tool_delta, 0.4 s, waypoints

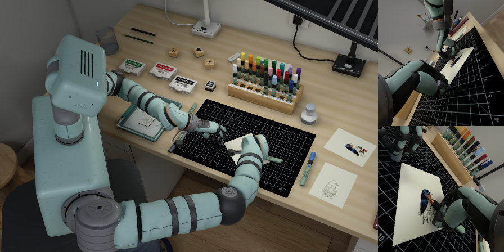R 123 1196 872, 0 100 0, 38 0 93, 4, tips 14 27 90, 16 50 90, 5 37 56. L -8 1166 933, 34 94 3, -94 34 -2, 3, tips 13 -32 103, 19 -44 104, 3 -52 106. Camera 1195, -7 75 65, 100 10 0

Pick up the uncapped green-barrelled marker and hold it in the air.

R500499490499502502496t502512495i502489495m500500498 L500496492500501499497t503483493i498509495m501510496
